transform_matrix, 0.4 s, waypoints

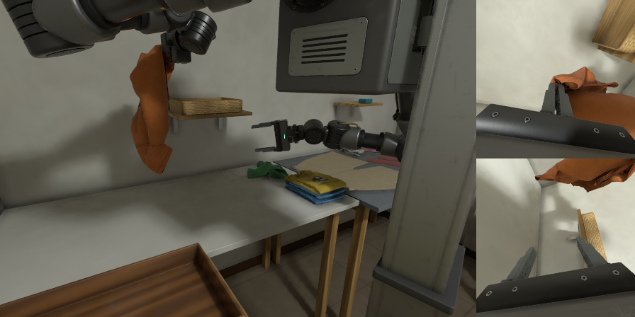R 448 -154 1033, 85 50 -17, 15 8 98, 80. L 589 119 1340, 99 -14 -4, -4 1 -100, 5. Base. Camera -145 548 1234, 67 -68 -29, -71 -70 0
right matrix: -0.511 0.152 0.846 0.448 0.860 0.085 0.504 -0.154 0.005 0.985 -0.174 1.033; gripper: 0.080
left matrix: -0.145 -0.036 0.989 0.589 -0.989 0.009 -0.145 0.119 -0.004 -0.999 -0.037 1.340; gripper: 0.005
base: 0.000 0.000 0.000

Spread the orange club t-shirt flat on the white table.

right matrix: -0.510 0.152 0.846 0.449 0.860 0.086 0.503 -0.153 0.004 0.985 -0.175 1.033
left matrix: -0.145 -0.034 0.989 0.590 -0.989 0.008 -0.145 0.120 -0.003 -0.999 -0.034 1.340; gripper: 0.003
base: -0.101 0.007 -0.151
